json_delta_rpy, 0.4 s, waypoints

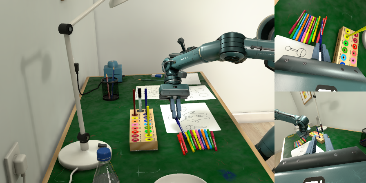R 539 -164 178, 54 84 0, 84 -54 -1, 26. L 540 179 67, -5 66 -75, 98 16 8, 8. Base. Camera 624 1404 594, 5 -94 -33, -100 -3 -4

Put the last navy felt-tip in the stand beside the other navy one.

{"right": {"position": {"x": 0.0, "y": -0.1, "z": -0.3}, "rotation": {"roll": -0.1, "pitch": 0.1, "yaw": 0.0}}, "left": {"position": {"x": 45.4, "y": -40.9, "z": 71.8}, "rotation": {"roll": -22.8, "pitch": -12.3, "yaw": 16.7}, "grip": 0.00}}
